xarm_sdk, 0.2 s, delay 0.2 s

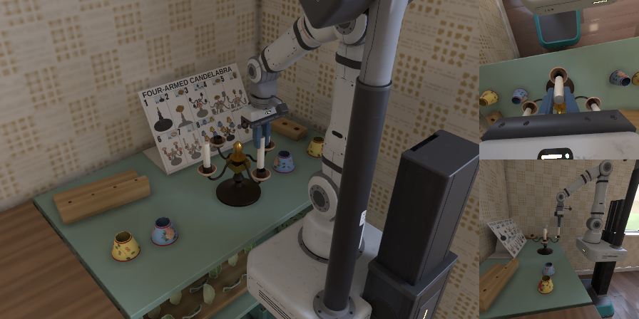R 368 -39 255, 1 1 -100, 5 100 1, 20. Base. Camera -419 694 928, 64 -53 -56, -64 -77 -1
arm.set_servo_cartesian([368.3, -39.3, 254.7, 179.6, 0.3, 177.2])
arm.set_gripper_position(152)
base.move(0.0, 0.0, 0.0)

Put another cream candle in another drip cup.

arm.set_servo_cartesian([366.0, -40.6, 244.4, 179.6, 0.3, 177.2])
arm.set_gripper_position(120)
